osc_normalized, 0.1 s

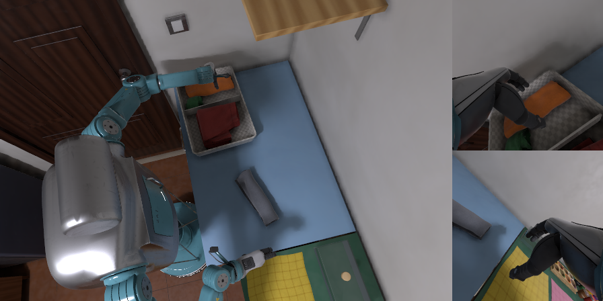R 406 -262 963, 27 0 -96, 96 0 27, 80, tips 15 -1 124, 21 94 126, 4 94 125. L 494 567 942, 16 2 -99, -10 -99 -3, 80, tips 15 1 124, 21 -94 125, 4 -94 125. Base. Camera 363 -256 2044, 5 37 -93, 95 -32 -7

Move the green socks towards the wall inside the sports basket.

[0.000, 0.000, 0.000, 0.000, 0.000, 0.000, -0.68, 0.000, 0.000, 0.000, 0.000, 0.000, 0.000, 0.000, 0.000, 0.000, -0.038, -0.006, -0.006, 0.000, 0.014, 0.014, -0.44, 0.000, 0.000, 0.000, 0.000, 0.000, 0.000, 0.000, 0.000, 0.000, 0.000, 0.000, 0.000]
